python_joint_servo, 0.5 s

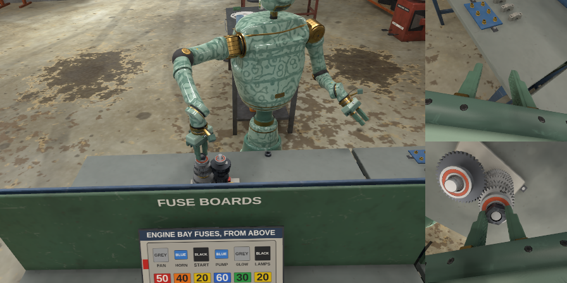R joints 118 66 -140 72 133 -81 173, 444 -560 229, 0 1 -100, 46 -89 -1, 29. L joints -8 26 -14 121 1 -80 -101, 430 333 127, 74 36 -57, 45 -89 2, 45. Torso joints 454. Base. Camera 1368 -846 1018, -75 27 -60, 38 92 -5
right.servo_j([2.059, 1.159, -2.449, 1.249, 2.315, -1.414, 3.012])
right.gripper.move(0.029)
left.servo_j([-0.142, 0.446, -0.245, 2.120, 0.025, -1.397, -1.761])
left.gripper.move(0.045)
torso.move(0.454)
base.move(0.000, 0.000, 0.000)

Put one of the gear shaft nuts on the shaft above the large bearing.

right.servo_j([2.104, 1.150, -2.495, 1.254, 2.312, -1.397, 3.025])
right.gripper.move(0.045)
left.servo_j([-0.143, 0.446, -0.246, 2.115, 0.022, -1.392, -1.759])
torso.move(0.455)
